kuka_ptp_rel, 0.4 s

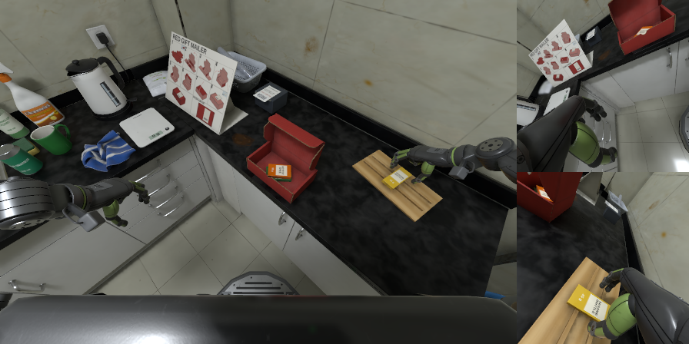R joints 57 74 -78 66 125 -45 -61, 482 -508 858, 0 2 -100, 84 54 1, 63, tips 15 8 125, 23 86 126, 6 86 125, -10 40 66, -21 39 59. L joints 6 110 -40 138 48 -27 48, 306 333 929, -8 4 -100, -94 33 8, 57, tips 15 -11 124, 24 -83 125, 6 -83 125, -10 -40 66, -21 -39 60. Torso joints 456. Base. Head 0 55. Camera 94 -1 1414, 57 0 -82, 0 -100 0

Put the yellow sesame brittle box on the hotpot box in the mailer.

R: PTP_REL {A1 -0.89, A2 -2.86, A3 -3.26, A4 -4.19, A5 4.96, A6 2.32, A7 -5.27}
R: GRIP(63.9)
L: PTP_REL {A1 0.00, A2 0.12, A3 0.06, A4 0.03, A5 0.13, A6 0.05, A7 -0.03}
L: GRIP(57.5)
